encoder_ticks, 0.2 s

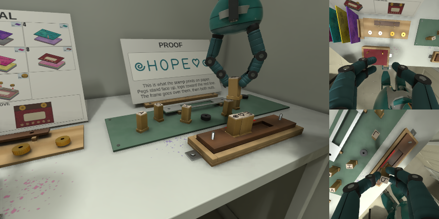R joints 136 83 -121 112 -68 76 4, 423 -305 923, -16 -6 -98, -74 -65 16, 11, tips 0 -16 145, 12 11 145, -12 15 147. L joints 116 64 -62 109 -70 102 -15, 436 137 1057, 0 0 -100, 0 -100 0, 34, tips 0 26 145, 12 -25 146, -12 -25 146. Torso joints 422. Base. Camera 186 -39 991, 84 -39 -38, -42 -91 0
3590,2991,674,3327,1279,2913,2088,11,0,-16,145,12,11,145,-12,15,147,3363,2777,1337,3289,1248,3214,1873,34,0,26,145,12,-25,146,-12,-25,146,422,0,0,2048

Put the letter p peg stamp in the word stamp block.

3560,3049,645,3339,1278,2901,2188,0,0,-12,143,12,11,145,-12,9,145,3363,2777,1337,3288,1247,3214,1872,34,0,26,145,12,-25,146,-12,-25,146,421,0,0,2048
